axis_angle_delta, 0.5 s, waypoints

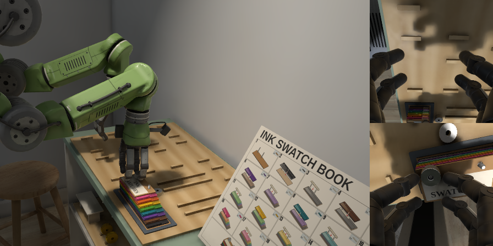R 365 -134 812, -8 1 -100, -16 -99 0, 28, tips 18 -22 147, 18 22 146, -18 21 147, -18 -21 147. L 396 64 843, 0 0 -100, 100 0 0, 69, tips 18 42 147, 18 -42 147, -18 -42 147, -18 42 147. Base. Camera -11 -1059 1368, 46 80 -38, 88 -48 5

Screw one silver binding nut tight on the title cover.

right position: 0.5 0.8 0.0; rotation: 0.00 0.00 -1.00 26.0; gripper: 1.8; thumb: 0.1 0.3 0.0; index: 0.0 -0.6 0.0; middle: 0.0 -0.7 0.0; ring: 0.0 0.7 0.0
left position: 0.0 0.0 0.0; gripper: 6.9; thumb: 0.0 0.0 0.0; middle: 0.0 -0.1 0.0; ring: 0.0 0.0 0.0
